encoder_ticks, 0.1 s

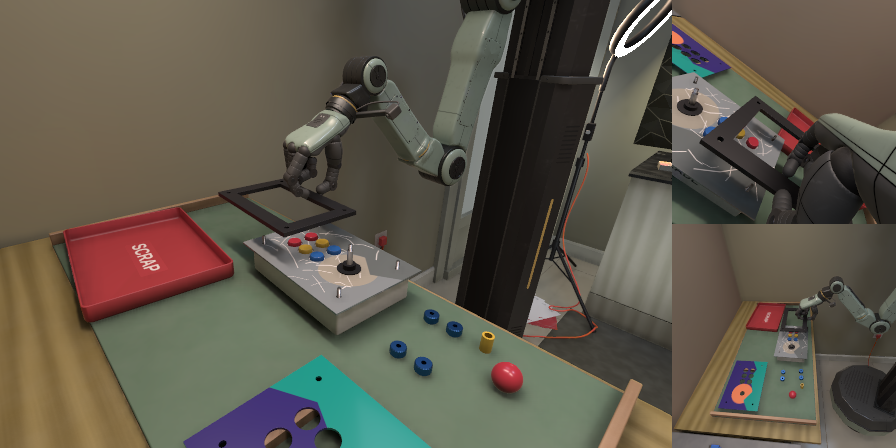R joints -19 7 128 4 -92 -4, 542 193 916, 10 5 -99, 91 41 11, 9, tips 22 36 129, 23 75 132, 8 54 76, -14 52 67. Torso joints 603. Base. Camera 687 861 1166, -26 -87 -41, -96 27 3
1834,2124,3505,2091,1006,2005,9,22,36,129,23,75,132,8,54,76,-14,52,67,603,0,0,2048

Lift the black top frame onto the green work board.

1910,2126,3493,2140,1014,1948,0,23,46,125,26,62,124,8,54,76,-14,52,67,603,0,0,2048
